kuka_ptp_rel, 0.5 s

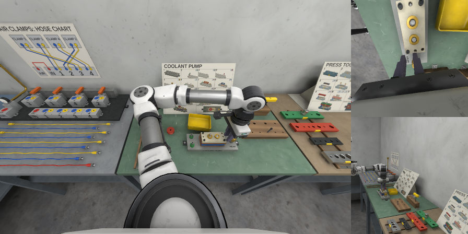R joints -24 92 80 126 82 97 162, 538 -242 96, 0 0 -100, 100 9 0, 19. Torso joints 623. Base. Head 0 49. Camera 248 1 562, 66 0 -75, 0 -100 0

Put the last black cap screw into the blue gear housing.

PTP_REL {A1 13.87, A2 5.19, A3 3.24, A4 -15.75, A5 -1.40, A6 -2.95, A7 -49.08}
GRIP(23.6)
